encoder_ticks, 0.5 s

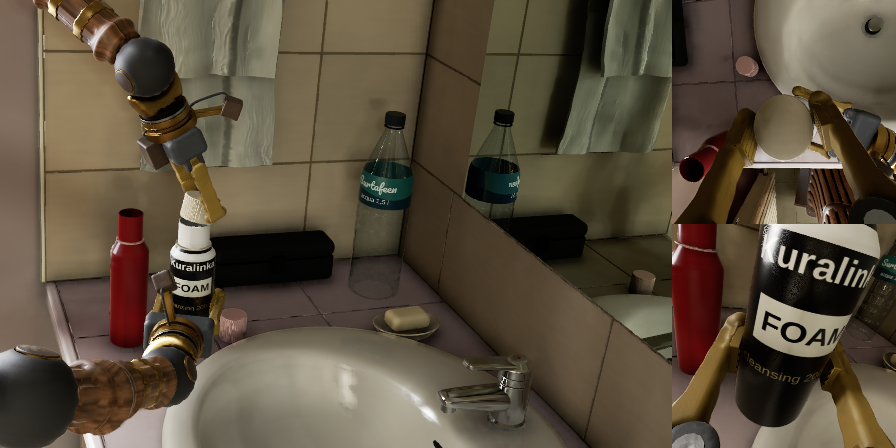R joints 71 -13 69 48 57 -27 26, 509 300 133, 21 98 -2, 98 -21 0, 57. L joints 148 37 28 109 -79 -54 -105, 519 302 280, 40 16 -90, 37 -93 0, 43. Torso joints 442. Camera 403 -939 790, 22 90 -39, 98 -19 10
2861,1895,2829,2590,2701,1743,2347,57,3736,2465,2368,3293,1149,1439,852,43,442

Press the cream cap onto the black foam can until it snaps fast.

2861,1896,2831,2592,2702,1744,2345,48,3764,2450,2327,3373,1025,1490,988,40,443
